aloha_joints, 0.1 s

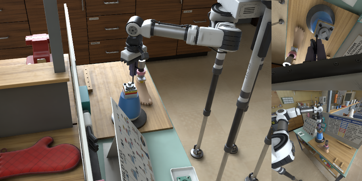R joints -71 110 87 98 -111 -90 -149, 719 169 1064, 1 -1 -100, 85 52 0, 4. Torso joints 667. Base. Camera 988 1281 1865, -19 -76 -62, -97 23 3
[-1.239, 1.921, 1.516, 1.706, -1.929, -1.565, -2.599, 0.04, 0.667, 0.000, 0.000, 0.000]

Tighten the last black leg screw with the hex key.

[-1.237, 1.902, 1.509, 1.708, -1.913, -1.574, -2.492, 0.00, 0.667, 0.000, 0.000, 0.000]
